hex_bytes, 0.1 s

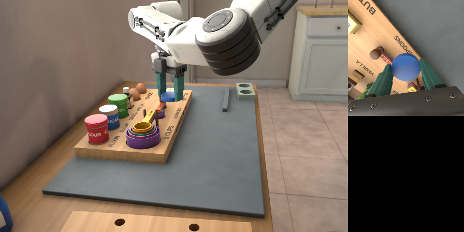R -23 323 871, 1 100 0, 75 -1 -67, 57. Base. Camera 436, -2 41 91, 100 4 0

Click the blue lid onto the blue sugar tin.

70E77E7A8800800800740800800800
